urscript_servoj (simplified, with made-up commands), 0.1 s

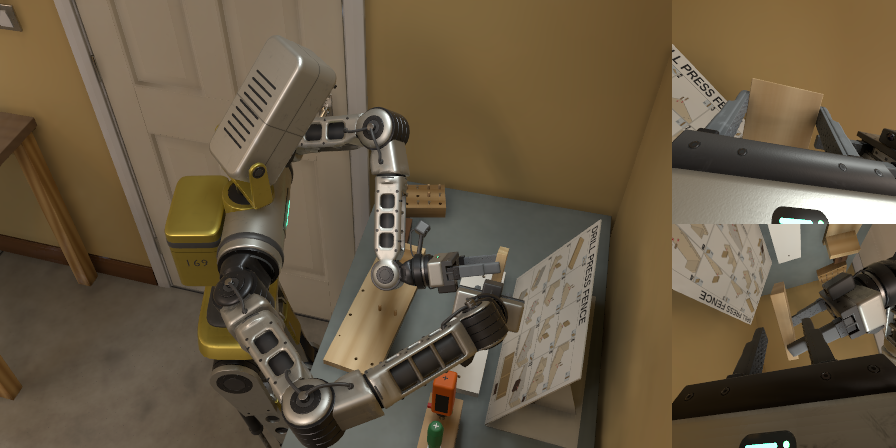R joints 109 62 -94 89 -43 68 132, 500 -207 393, 22 75 -62, -96 29 3, 44. L joints 115 -17 -125 94 -164 98 170, 516 -121 381, 97 -8 24, -22 -75 62, 82. Torso joints 470. Base. Camera 302 -1019 1445, -6 69 -73, 100 4 -5
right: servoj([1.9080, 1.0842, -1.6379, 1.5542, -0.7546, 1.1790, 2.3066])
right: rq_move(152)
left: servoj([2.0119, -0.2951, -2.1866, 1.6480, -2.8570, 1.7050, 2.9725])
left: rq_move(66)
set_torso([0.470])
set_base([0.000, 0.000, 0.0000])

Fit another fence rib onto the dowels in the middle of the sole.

left: servoj([2.0144, -0.3015, -2.1922, 1.6445, -2.8608, 1.7072, 2.9754])
left: rq_move(89)
set_base([0.000, 0.000, -0.0003])
